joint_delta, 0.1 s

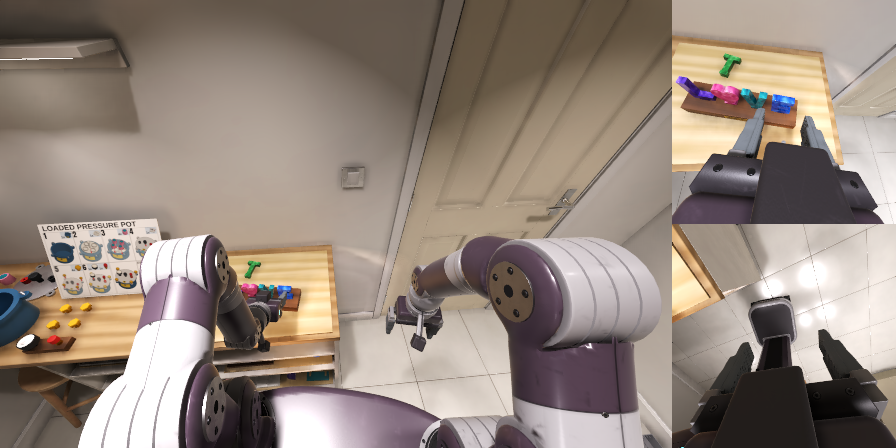R joints -9 -5 40 117 0 28 9, 318 -146 1057, 0 0 -100, 0 -100 0, 94. L joints 18 -7 75 113 -16 -52 0, 395 251 1006, 77 4 -64, 5 -100 1, 53. Torso joints 812. Base. Camera 23 11 1693, 72 9 -68, 12 -99 0

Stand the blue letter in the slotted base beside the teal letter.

done
